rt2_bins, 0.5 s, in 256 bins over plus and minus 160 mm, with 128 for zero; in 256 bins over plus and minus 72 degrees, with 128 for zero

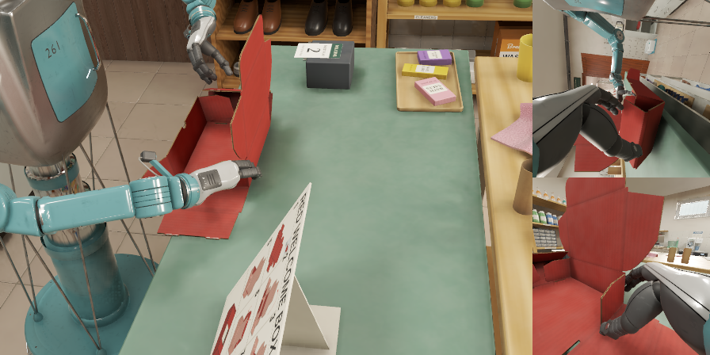R 500 -126 890, 1 72 -69, 91 28 30, 76, tips 16 2 124, 21 93 125, 5 93 125. L 403 169 962, 61 -37 -70, 22 93 -31, 73, tips 15 -3 124, 21 -91 125, 4 -91 125. Base. Camera 836 -1095 1690, -21 76 -62, 98 20 -7

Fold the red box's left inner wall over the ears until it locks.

0 128 128 128 128 128 128 57 129 127 128 128 128 128 128 128 128 134 97 113 110 151 116 61 128 128 128 128 128 128 128 128 128 128 128 128
